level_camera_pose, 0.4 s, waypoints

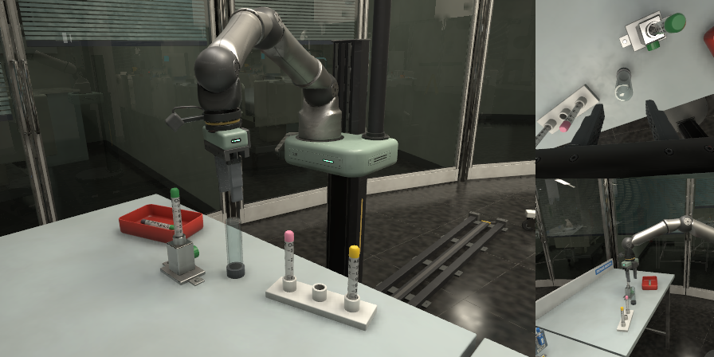R -78 243 721, 5 100 3, -45 0 89, 54. Camera 425, -1 29 96, 100 3 0
R481561430505600503455500589054

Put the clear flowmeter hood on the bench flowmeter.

R481572430500600500438500578054
